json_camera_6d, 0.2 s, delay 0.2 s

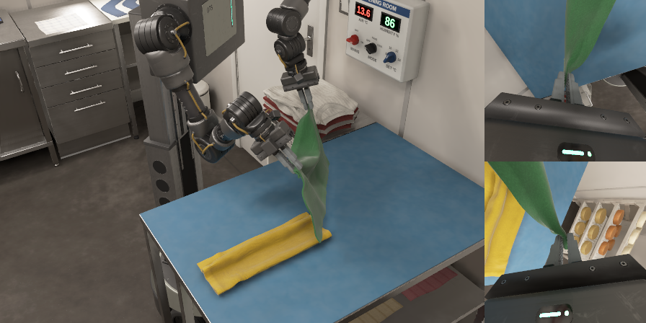R 144 14 1397, 67 72 19, 70 -51 -50, 10. L 213 -181 1667, 33 81 48, -92 16 37, 6. Base. Camera 1959, -4 -81 -58
{"right": {"position": [0.144, 0.014, 1.397], "rotation": [0.262, -0.461, 0.848, 0.699, -0.515, -0.496], "gripper": 0.010}, "left": {"position": [0.213, -0.181, 1.667], "rotation": [-0.219, 0.564, -0.796, -0.917, 0.160, 0.366], "gripper": 0.006}, "base": [0.000, 0.000, 0.000]}

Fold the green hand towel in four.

{"right": {"position": [0.141, 0.014, 1.397], "rotation": [0.262, -0.461, 0.848, 0.697, -0.517, -0.497], "gripper": 0.006}, "left": {"position": [0.211, -0.182, 1.666], "rotation": [-0.219, 0.565, -0.796, -0.915, 0.163, 0.368], "gripper": 0.007}, "base": [-0.109, 0.007, -0.140]}
